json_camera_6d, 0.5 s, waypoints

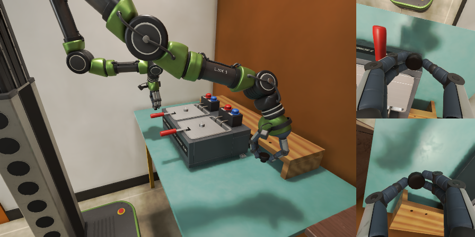R 288 122 623, -3 88 47, -77 -32 55, 24, tips 0 -21 145, 12 20 146, -12 20 146. L -130 -75 1066, 6 93 36, -44 -30 85, 24, tips 0 19 145, 12 -22 146, -12 -21 146. Base. Camera 1321, -3 -90 -43
{"right": {"position": [0.288, 0.122, 0.623], "rotation": [-0.637, 0.346, -0.688, -0.770, -0.321, 0.551], "gripper": 0.024, "thumb": [0.000, -0.021, 0.145], "index": [0.012, 0.020, 0.146], "middle": [-0.012, 0.020, 0.146]}, "left": {"position": [-0.130, -0.075, 1.066], "rotation": [-0.896, 0.210, -0.391, -0.440, -0.302, 0.846], "gripper": 0.024, "thumb": [0.000, 0.019, 0.145], "index": [0.012, -0.022, 0.146], "middle": [-0.012, -0.021, 0.146]}, "base": [0.000, 0.000, 0.000]}

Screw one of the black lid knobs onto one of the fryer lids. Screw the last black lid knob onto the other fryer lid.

{"right": {"position": [0.216, 0.058, 0.717], "rotation": [-0.839, 0.256, -0.479, -0.543, -0.412, 0.732], "gripper": 0.010, "thumb": [0.000, -0.005, 0.139], "index": [0.012, 0.008, 0.142], "middle": [-0.012, 0.008, 0.142]}, "left": {"position": [-0.076, -0.085, 1.053], "rotation": [-0.520, 0.518, -0.679, -0.799, -0.016, 0.601], "gripper": 0.009, "thumb": [0.000, 0.004, 0.139], "index": [0.012, -0.010, 0.143], "middle": [-0.012, -0.007, 0.142]}, "base": [0.000, 0.000, 0.000]}
